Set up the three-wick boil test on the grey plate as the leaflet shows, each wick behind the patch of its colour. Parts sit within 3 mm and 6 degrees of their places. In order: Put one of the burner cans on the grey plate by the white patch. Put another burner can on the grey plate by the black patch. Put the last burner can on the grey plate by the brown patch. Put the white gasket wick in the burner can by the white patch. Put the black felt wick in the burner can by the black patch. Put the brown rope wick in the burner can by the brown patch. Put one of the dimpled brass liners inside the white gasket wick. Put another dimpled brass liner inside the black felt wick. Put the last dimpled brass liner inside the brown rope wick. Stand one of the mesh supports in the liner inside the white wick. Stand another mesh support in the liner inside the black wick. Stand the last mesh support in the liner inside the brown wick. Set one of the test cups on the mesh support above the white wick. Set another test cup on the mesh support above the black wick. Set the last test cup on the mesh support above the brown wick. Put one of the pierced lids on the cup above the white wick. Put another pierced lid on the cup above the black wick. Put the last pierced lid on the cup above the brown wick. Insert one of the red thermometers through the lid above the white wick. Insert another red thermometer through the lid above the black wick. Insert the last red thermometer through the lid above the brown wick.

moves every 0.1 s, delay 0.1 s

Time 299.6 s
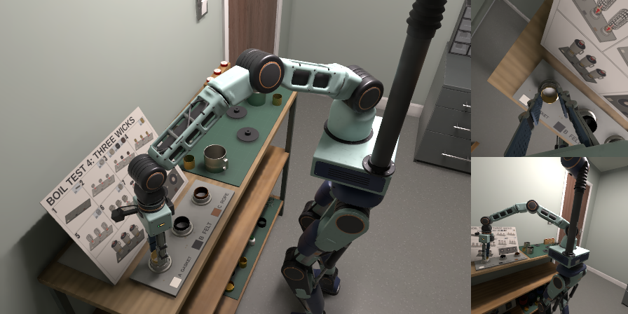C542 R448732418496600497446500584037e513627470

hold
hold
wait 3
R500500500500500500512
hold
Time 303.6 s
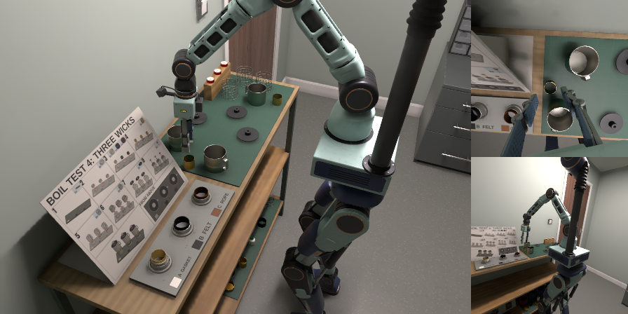C542 R460722517495600500508500600057e529594515

R501533501
R501526500
R500517500
R500509500
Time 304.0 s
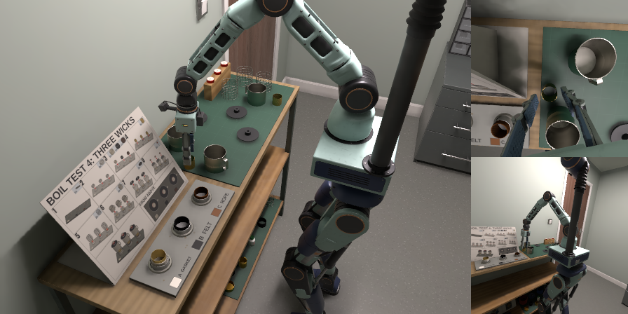C542 R461734517495600500508500600057e524600515

R500504500500500500474
hold
hold
hold
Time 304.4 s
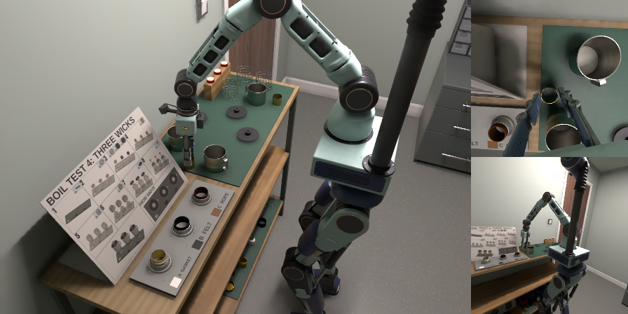C542 R461735517495600500508500600038e523600515

hold
hold
R500500500500500500493
R500495500
R500487500500500500504
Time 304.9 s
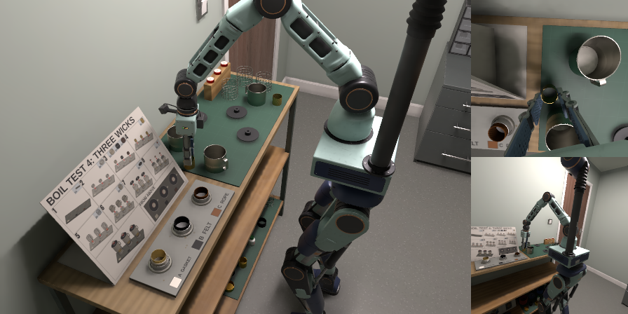C542 R461734517495600500508500600037e523600515

R500473500
R500461500
R500456497
R502460494
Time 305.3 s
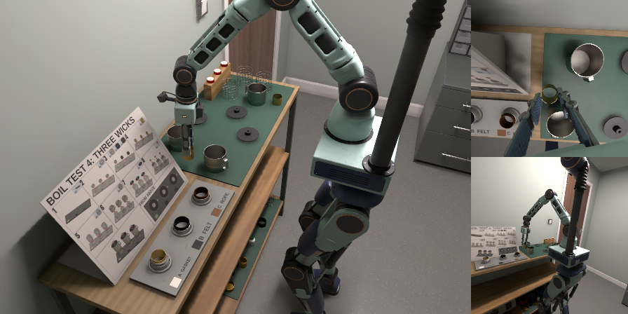C542 R461717516495600500508500600037e531593514

R507469480500497500500
R514480464500494500500
R519491451500490499500
R520497444500487499500
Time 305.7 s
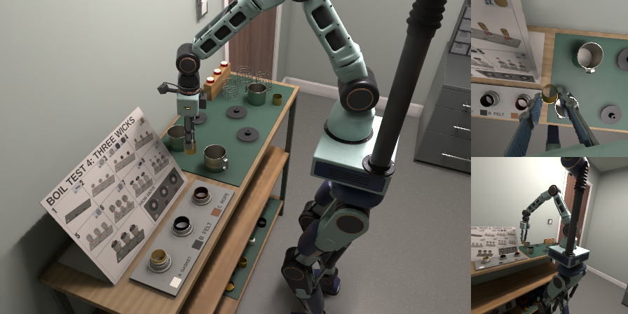C542 R467709499495600500496500600037e539587509

R515501440500486499500
R508503437500485500500
R498504436500485500500
R490504438499485500500
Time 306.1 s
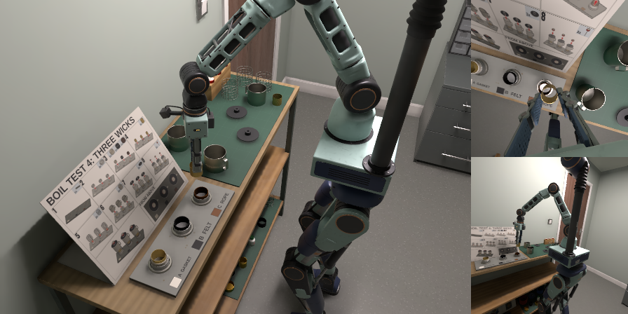C542 R469710476495600500477499597037e539588500

R484506441499486500500
R481509445499487500500
R483515454499490500500
R487521468499495501500
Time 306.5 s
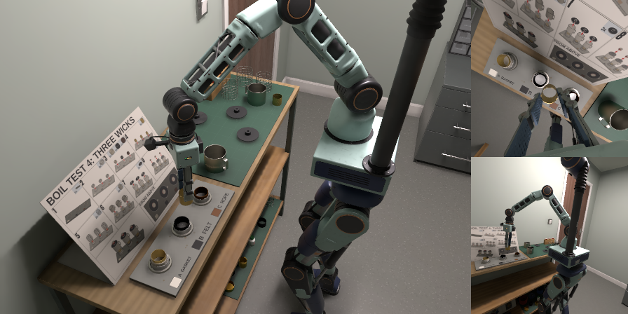C542 R462715452497600499459500591037e528597491

R492520483499498501500
R497516494
R499510500
hold
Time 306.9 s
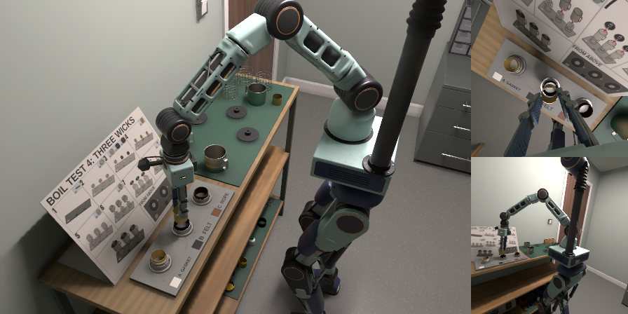C542 R460722447496600498457500590037e524602488

R500500501
hold
hold
R500502500
R500504500
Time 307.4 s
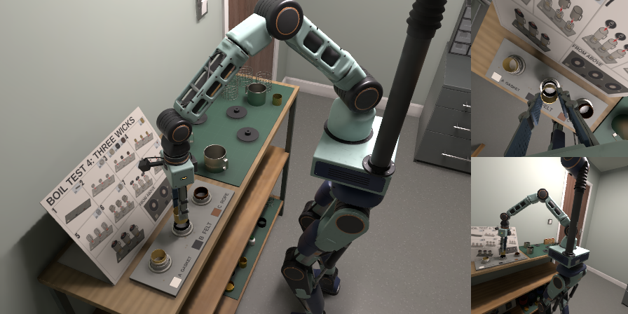C542 R460722447496600498457500591037e524602488

R500505500
R501505501
R501506501
R500506500
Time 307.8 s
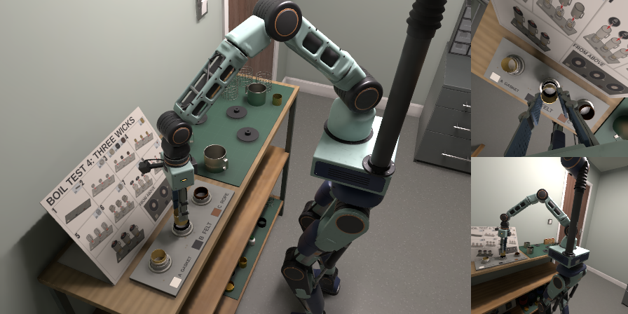C542 R461724448496600498457500591037e523603487

R500505499
R500505500
R500505500
R500505500
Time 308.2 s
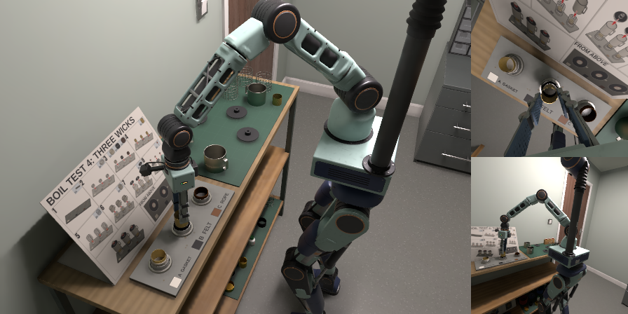C542 R461726448496600498457500591037e522604487

R500505500
R500506500
R500506500
R500505500
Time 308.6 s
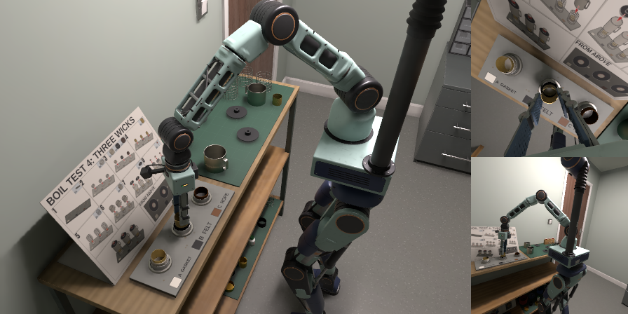C542 R460729448496600498457500591037e521605486

R500505500
R500505500
R499505500
R500505500
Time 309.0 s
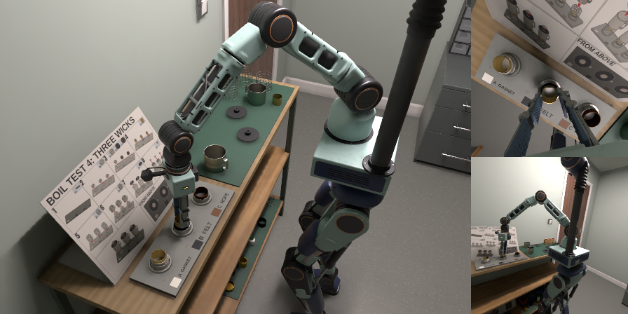C542 R460731448496600498457500590037e520606486

R500504500
hold
hold
R500501500500500500512
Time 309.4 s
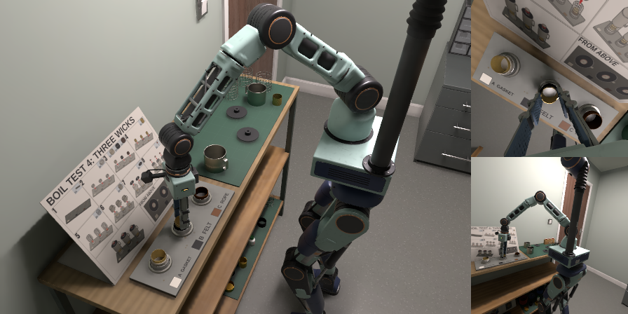C542 R460732448496600498457500591037e520607486

hold
hold
hold
R500497500
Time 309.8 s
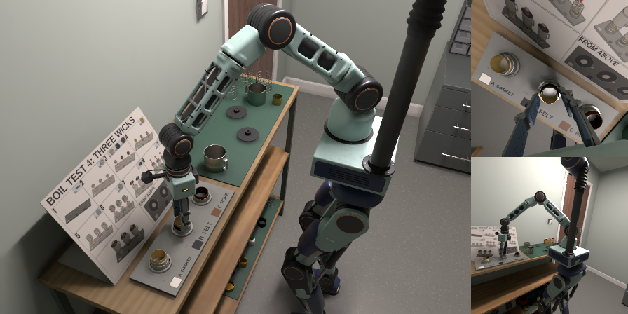C542 R460732448496600498457500591050e520607486

R500490500
R501482504
R505477516500501500500
R509477531500502500504
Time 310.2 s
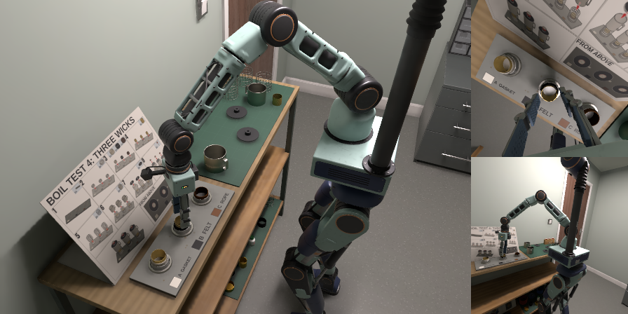C542 R461726451495600498458500591050e523602489

R513483546500505500500
R516490557500508500506
R519495562500511499500
R520497563500513499500
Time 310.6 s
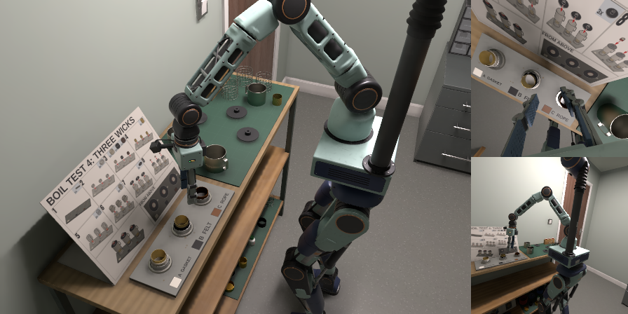C542 R467721470495600498466500594057e532592500

R521498563501516500500
R522498562501517500500
R524498562501517499500
R524498562500517499500
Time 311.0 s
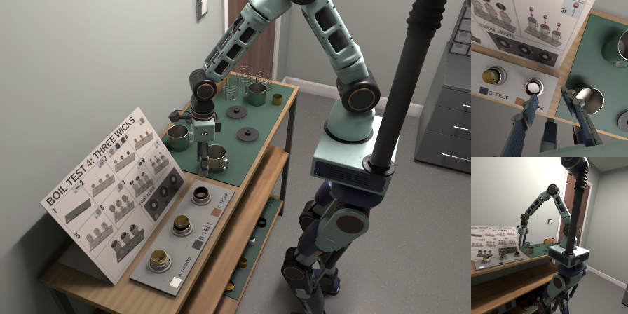C542 R477720498494600499490500599057e541586509

R525498560500517499500
R527498561501518499500
R527498559501517499500
R528498559501517500500
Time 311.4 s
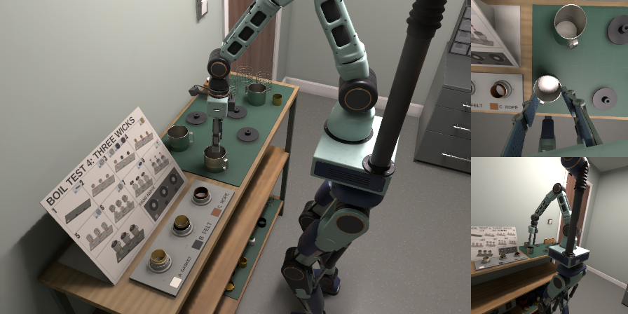C542 R488719524495600500516500599057e549582517

R530498559500517500500
R531497559500517499500
R531498557501517499500
R532498558501517499500
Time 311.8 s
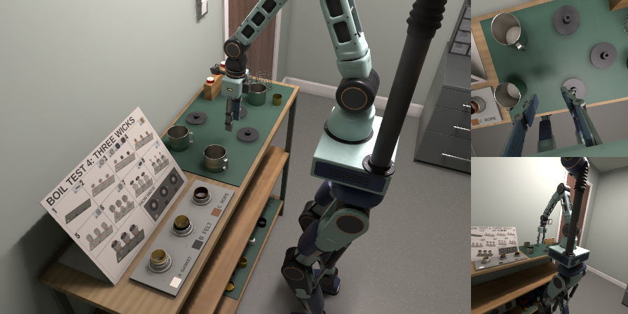C542 R501718550495600501540501592057e555581524

R534498557501517500500
R535498556501517500500
R535498555501517499500
R536498555500517499500
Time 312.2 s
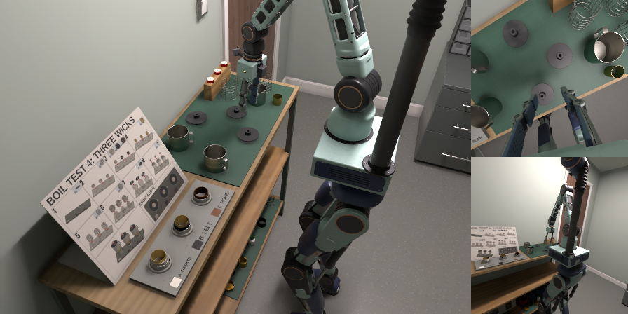C542 R518717577496600503565500576057e559581532

R537499554500515500500
R538500553501513500500
R538502551501510499500
R534507546501507499500
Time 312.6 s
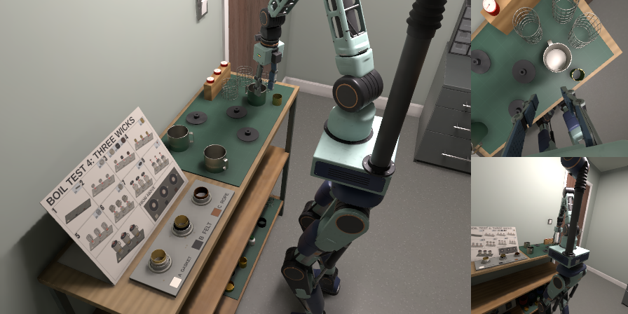C542 R533716597496600503578501563057e562584542

R527516535501504500500
R518521522
R508520510
R501514503
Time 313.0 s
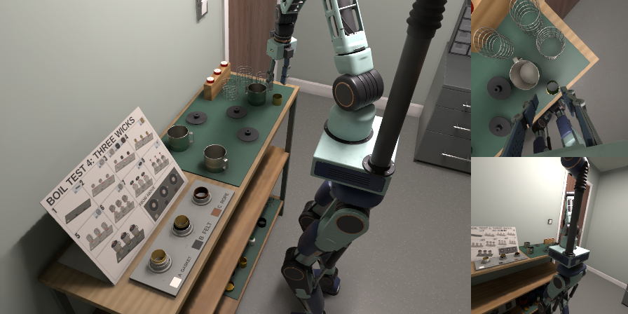C542 R543723611497600503581501559057e562589552

R499507500
hold
hold
R501503498
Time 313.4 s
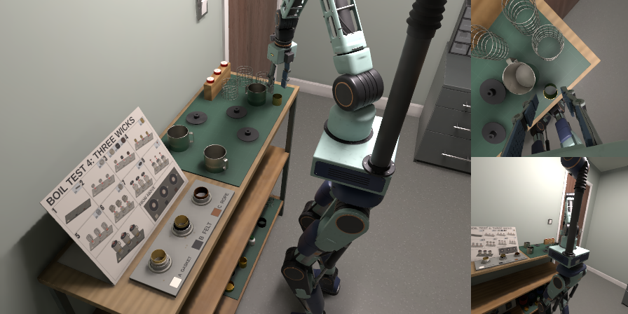C542 R543726611497600504581500559057e561590553

R503508497
R503515497
R501519498
R500516500
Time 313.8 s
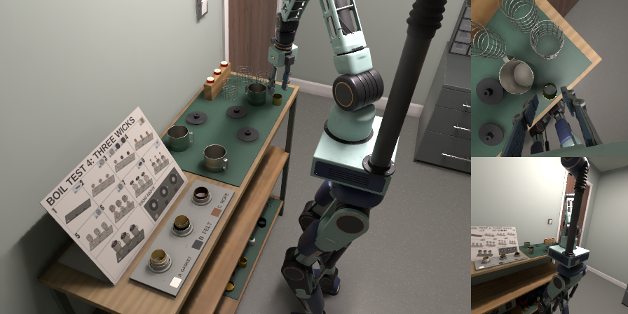C542 R544731610497600504581500559057e560592556

R500510501
R500505500
R500502500500501500474
hold
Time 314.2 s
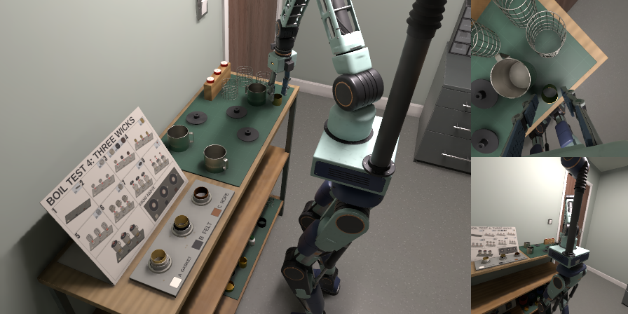C542 R544735610497600504581500559057e559594558

R500500500500500500500
hold
hold
hold
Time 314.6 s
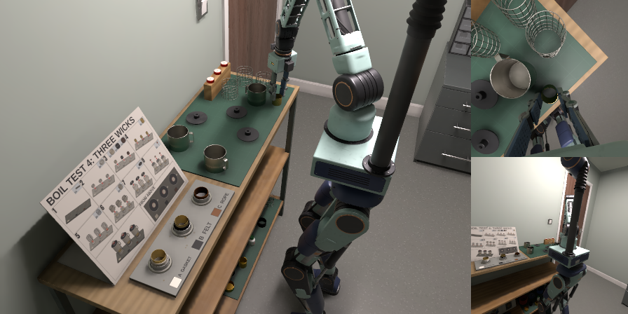C542 R544735610497600504581500559037e559594558

R500499500500500500493
R500492500500500500504
R500483499
R499472496
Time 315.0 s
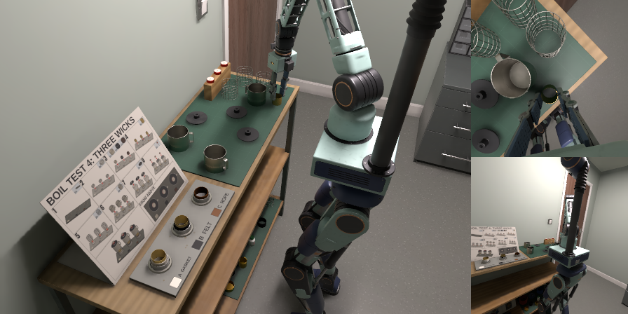C542 R544732610497600504581500559037e560592555

R495466491500499500500
R486470476500497500500
R478479459500495499500
R473488448499491499500
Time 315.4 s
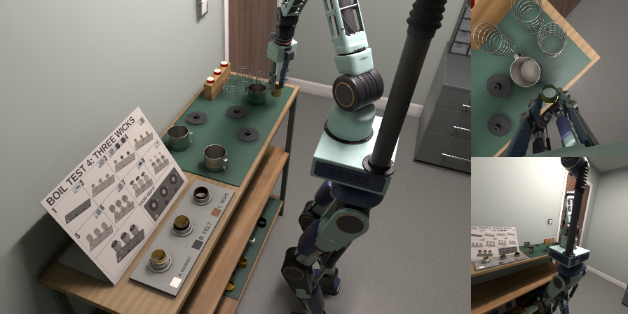C542 R540720603497600505579500561037e562584542

R470493443499487500500
R469496441499484500500
R469497441499483500500
R469497440499482500500
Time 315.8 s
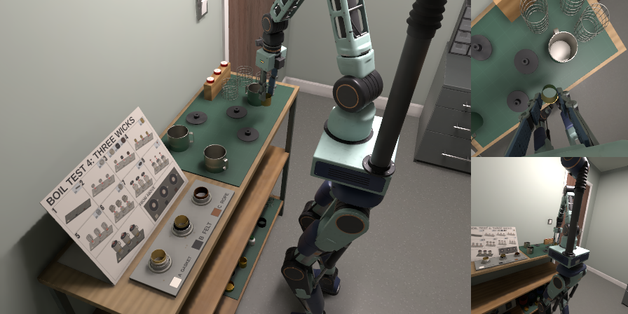C542 R527717578496600504565499576037e563579529

R469497441499482500500
R469497442499482500500
R469497442499482500500
R469497442499482501500
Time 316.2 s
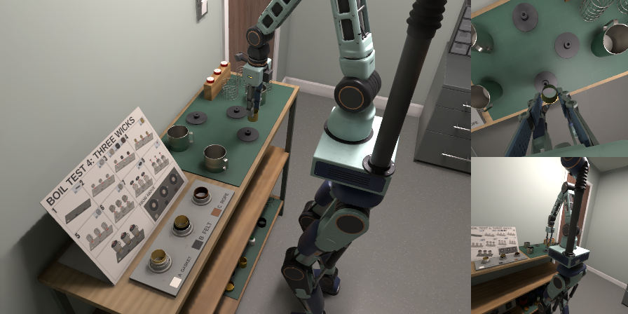C542 R513715552496600503543499590037e563578520

R468497441499481501500
R468497441499481500500
R469497441499482500500
R469497442499482500500
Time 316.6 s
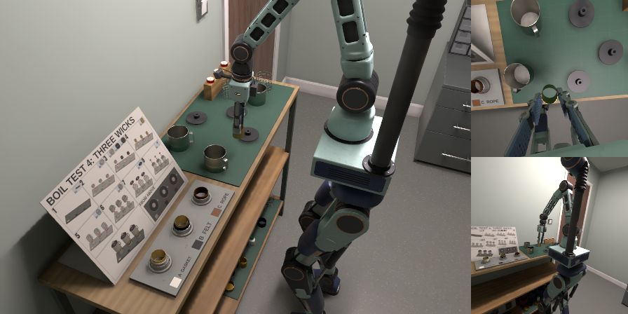C542 R499714527496600502516499599037e558578514

R468497441499482500500
R468497441499482501500
R469498441499483501500
R470500442499486501500
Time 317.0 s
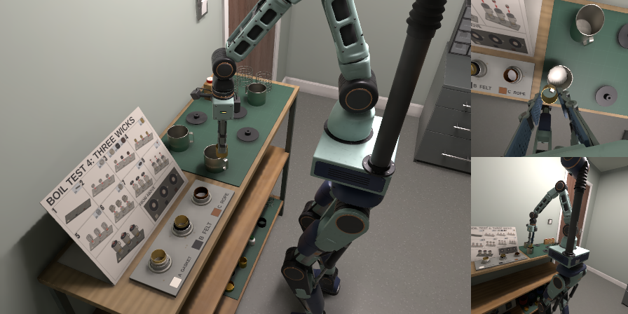C542 R486713501495600500488499599037e549582509

R471504447499490500500
R477512457499494500500
R484519470
R492519485499499501500
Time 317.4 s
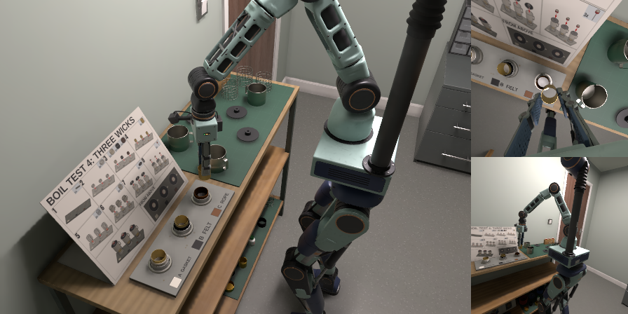C542 R474717478496600500475499597037e537588502

R497515496
R500508501
R501503501
hold
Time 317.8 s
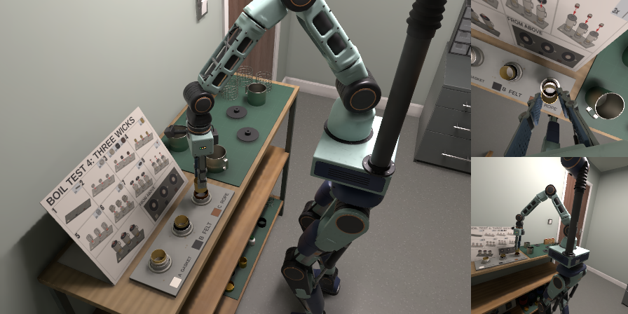C542 R473722477495600499475500597037e534590502

hold
hold
R499502500
R499504500
R500506501
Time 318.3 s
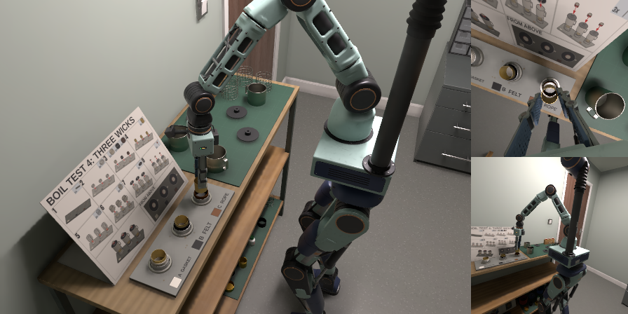C542 R473722477495600499475500597037e534591502

R500506501
R500505500
R500505499
R500506500
